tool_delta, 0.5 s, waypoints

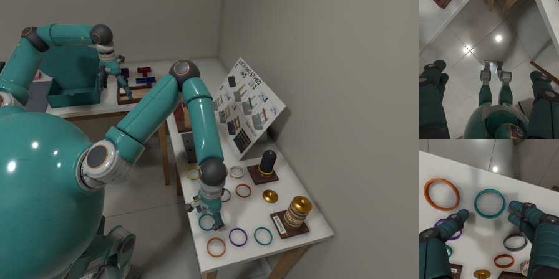R 37 716 389, 0 100 1, -55 -1 83, 62, tips 0 -41 146, 12 39 147, -12 39 146. L -367 567 874, 0 100 0, 89 0 -45, 126, tips 0 75 145, 12 -74 147, -12 -74 147. Base. Camera 758, 4 69 73, 100 -6 0

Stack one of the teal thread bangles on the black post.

R501502529500500500481t500504500i500495500m500495500 L500500500 B500500500
